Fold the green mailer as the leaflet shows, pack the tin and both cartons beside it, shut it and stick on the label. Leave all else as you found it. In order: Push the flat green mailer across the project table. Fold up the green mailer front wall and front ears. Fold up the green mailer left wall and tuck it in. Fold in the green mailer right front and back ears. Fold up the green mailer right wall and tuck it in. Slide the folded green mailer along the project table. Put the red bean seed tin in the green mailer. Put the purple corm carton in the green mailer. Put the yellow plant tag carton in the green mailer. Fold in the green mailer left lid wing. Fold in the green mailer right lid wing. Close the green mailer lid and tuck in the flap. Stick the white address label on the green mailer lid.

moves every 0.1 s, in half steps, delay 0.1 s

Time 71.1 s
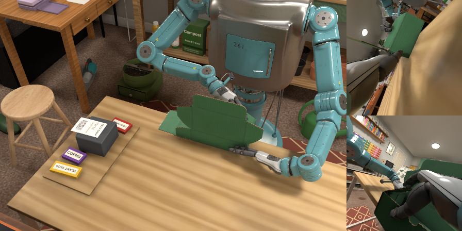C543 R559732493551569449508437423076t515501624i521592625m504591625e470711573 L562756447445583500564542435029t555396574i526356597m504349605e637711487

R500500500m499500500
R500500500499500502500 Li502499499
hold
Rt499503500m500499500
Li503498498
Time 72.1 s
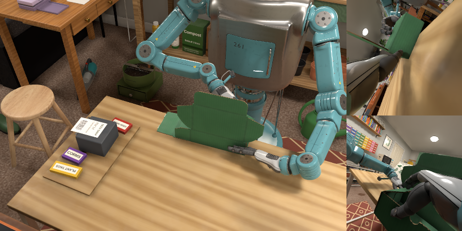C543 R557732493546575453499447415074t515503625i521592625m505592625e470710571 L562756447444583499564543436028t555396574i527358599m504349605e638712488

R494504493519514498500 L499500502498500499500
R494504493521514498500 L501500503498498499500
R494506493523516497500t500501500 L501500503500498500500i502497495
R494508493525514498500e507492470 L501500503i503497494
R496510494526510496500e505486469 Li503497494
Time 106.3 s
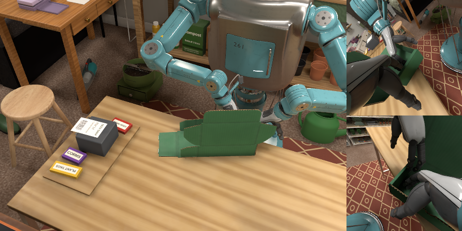C543 R560744495537586535518530406075t515502624i521592626m504592625e477693543 L578735471513599496594486469096t515512623i521402626m504394625e658703485

Li500502500
Li500503501
hold
Li500504501
hold
hold
Li500504501
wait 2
Li501505501
Li501506501
Li501504501
Li500504501
hold
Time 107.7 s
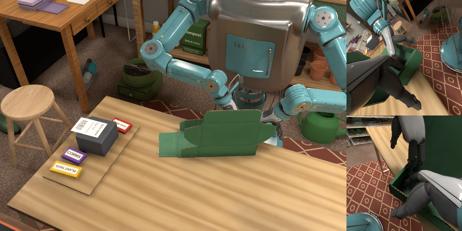C543 R560744495537586535518530406075t515502624i521592626m504592625e477693543 L578734471513599496594486469096t515512623i521403626m504394625e658703485

hold
L500492500
L496480498i500503500
L498464499
Rm498505500 L505454502i500501500
L524460509500492500500i500497500
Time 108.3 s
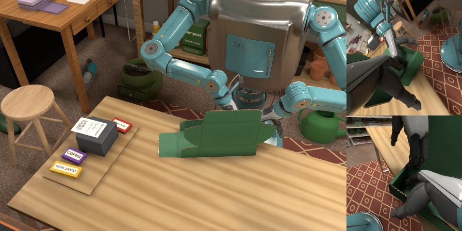C543 R560744495537586535518530406075t515502624i521592626m504592625e477693543 L578729472513599495594486469096t515512623i521406627m504394625e657700484

L544476518500480500500i500491498
L558486522500472500500i500491498
L562488524502470501500i500493498
L563490522502468501500
L563490522500468500500
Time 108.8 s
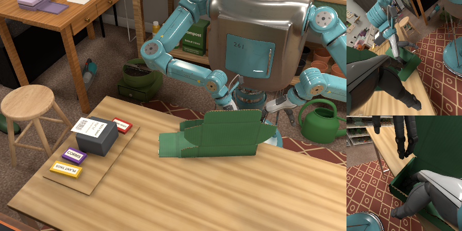C543 R560744495537586535518530406075t515502624i521592626m504592625e477693543 L591723477513599498598486489096t515512623i521395624m504394625e674695490

L546492519501478498500
hold
L504500502
Rm499504501
L501500498500500500500
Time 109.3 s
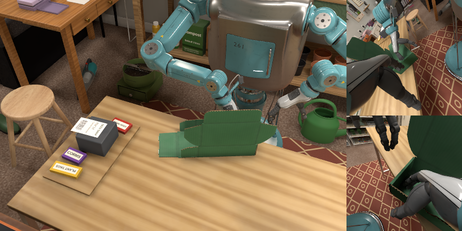C543 R560744495537586535518530406075t515502624i521592626m504592625e477693543 L598722480514599500599486502096t515512623i521396625m504394625e682691494

hold
Lt501500500i500497499
Lt519493502i501494498m500496500
Lt548461497i503477488m500486497
Lt558430479i504471482m500466488
Lt535411460i505467473m500467485
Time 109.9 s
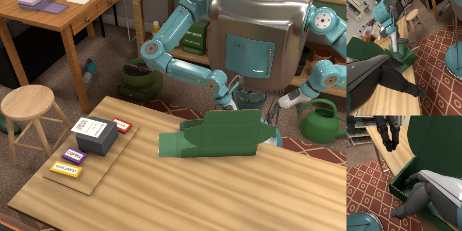C543 R560744495537586535518530406075t515502624i521592626m504592625e477693543 L598722480514599500599486502087t563478620i523376615m504376622e682691494

Lt494419455i503481482m500475485
Li502491490
Rm498504502 Lm500491491
Lt490493497
L506508496498500504500
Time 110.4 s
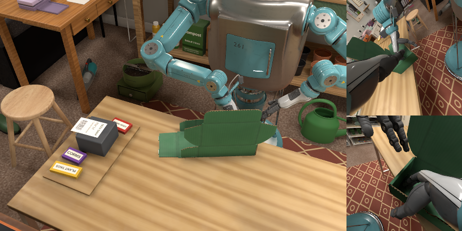C543 R560744495537586534518530406075t515502624i521592626m504592626e477693543 L598722480514599500599486502029t558397575i526360601m504348603e682691494

R498504504 L528538486495500515500t497499500
R497498503m498505500 L550566477491500529500t499499499e590426572
R497492503 L559578472487502534500e585390565
R496490500499502502500 L553576471485502533500
R499488497487500505500m501498499 L536572470483502532500
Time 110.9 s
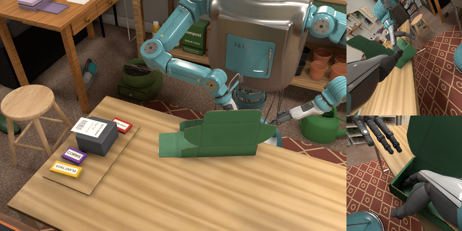C543 R559742495536587534517529406077t515502624i521592626m502596626e476692543 L609739474489599491599511500028t556396574i526360601m504347602e698673507

R502490496475500511500m502496499 L519568467481504533500i500497496
R501492498469500514500 L510566465479504532500
R501494498469500514500 L503562460479504528500
R503494497467500514500 L482546443478512523500
R503494497467500514500e502508501 L459528426480518519500
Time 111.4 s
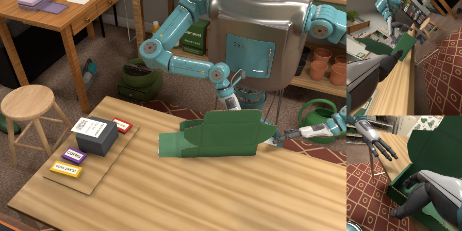C543 R559741493524597508515504401075t515502624i521592626m504592625e476693544 L608753461463590476593536489028t556396574i526360601m504347602e696689514

R503494497470500513500 L445518418481522518500
R502494496470500513500 L438516423483522514500
R503494499467500514500 L424510450489514510500e423554456
R501494498467500514500 L412504475494506504500
R502494496469500514500 L419500494
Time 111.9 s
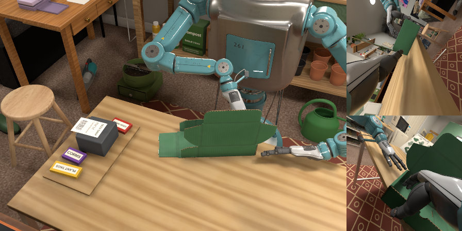C543 R559739492514597482516480403075t515502624i521592626m504592625e477697545 L590756447451583473587542473028t556396574i526360601m504347602e677709505

R508492497470500513500 L437500502
R528476495478500505500e525508485 L465498504
R542464495485500500500
R531472494 L500500500
hold
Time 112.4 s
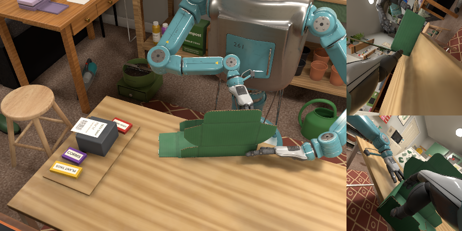C543 R565733490509593465517464408075t515502624i521592626m504592625e483699542 L582756447451583472587542474028t556396574i526360601m504347602e672711503

hold
hold
R500500500
hold
hold
L502500501
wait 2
R501500498502500501500
